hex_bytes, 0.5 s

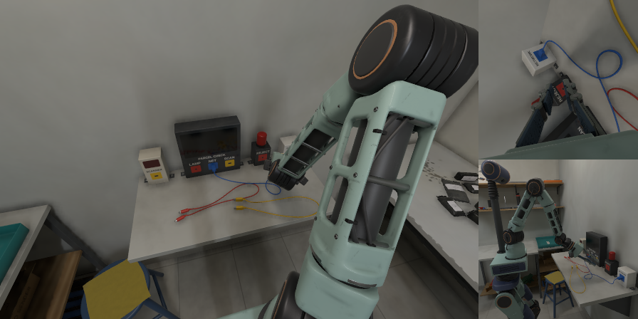R 149 563 600, 11 59 80, -20 80 -57, 24. Base. Camera 682, 0 67 74, 100 0 0

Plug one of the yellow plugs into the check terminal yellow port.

69994A6B64145ED7DFD35800800800
